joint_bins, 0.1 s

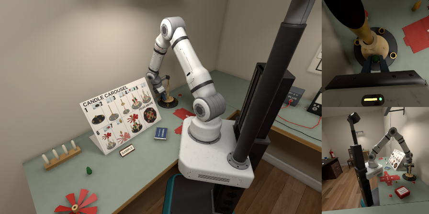R joints 46 41 111 -37 38 132, 336 -408 53, -31 -21 -93, -55 84 -1, 22. Torso joints 519. Base. Camera 156 649 725, 15 -80 -58, -98 -18 -1

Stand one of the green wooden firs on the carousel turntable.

128 128 128 128 128 128 0 128 128 128 128
